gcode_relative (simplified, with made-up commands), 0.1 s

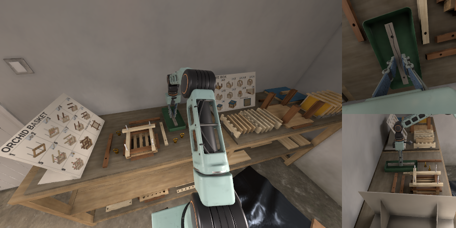R 653 -42 64, 0 0 -100, -4 100 0, 19. Base. Camera 3 116 630, 75 -17 -64, -22 -98 0

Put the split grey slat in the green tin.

G91 G1 X0.2 Y-0.8 Z-6.5 A0.0 B0.0 C0.0 S0.0
